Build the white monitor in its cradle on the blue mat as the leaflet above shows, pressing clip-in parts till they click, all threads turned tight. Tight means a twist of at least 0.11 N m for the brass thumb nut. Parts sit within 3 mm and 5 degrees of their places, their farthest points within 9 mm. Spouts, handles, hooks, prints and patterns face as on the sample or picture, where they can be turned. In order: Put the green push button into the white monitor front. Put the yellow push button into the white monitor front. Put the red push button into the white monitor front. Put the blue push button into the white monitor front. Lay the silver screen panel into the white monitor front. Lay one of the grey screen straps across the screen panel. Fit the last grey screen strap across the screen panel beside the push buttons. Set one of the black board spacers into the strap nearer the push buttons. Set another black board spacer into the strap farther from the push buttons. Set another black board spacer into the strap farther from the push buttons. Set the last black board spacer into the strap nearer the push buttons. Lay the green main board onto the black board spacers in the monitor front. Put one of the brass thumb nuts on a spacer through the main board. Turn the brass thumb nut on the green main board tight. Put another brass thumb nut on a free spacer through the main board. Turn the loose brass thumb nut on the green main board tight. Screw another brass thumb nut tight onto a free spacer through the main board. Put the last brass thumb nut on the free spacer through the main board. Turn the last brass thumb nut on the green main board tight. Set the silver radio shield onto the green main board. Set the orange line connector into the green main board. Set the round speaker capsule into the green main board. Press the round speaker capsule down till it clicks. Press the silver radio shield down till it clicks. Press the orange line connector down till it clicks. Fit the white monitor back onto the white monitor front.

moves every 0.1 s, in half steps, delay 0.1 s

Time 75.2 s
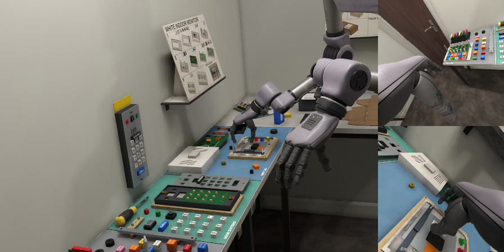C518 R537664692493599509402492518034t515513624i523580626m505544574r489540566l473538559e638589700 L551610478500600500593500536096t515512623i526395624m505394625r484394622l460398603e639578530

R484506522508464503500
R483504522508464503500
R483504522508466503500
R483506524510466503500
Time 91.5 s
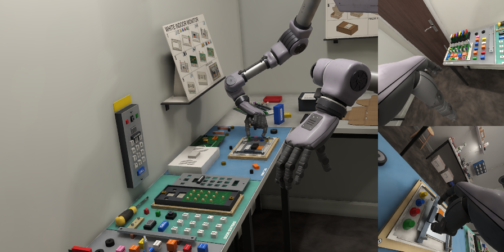C518 R554666711485593466586495449033t515513624i523579626m505543574r489540566l473538559e602575728 L551610478500600500593500536096t515512623i526395624m505394625r484394622l460398603e639578530

hold
hold
hold
R500500500500508500500t500501500i500499500
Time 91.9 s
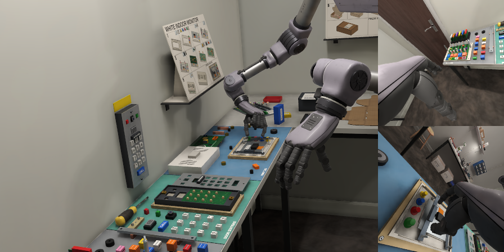C518 R553666711485593466586495449034t515513624i523580626m505543574r489540566l473538559e602575727 L551610478500600500593500536096t515512623i526395624m505394625r484394622l460398603e639578530

R500500500502516498500
R502500500504522498500
R502500500504526498500
R502498500504532498500
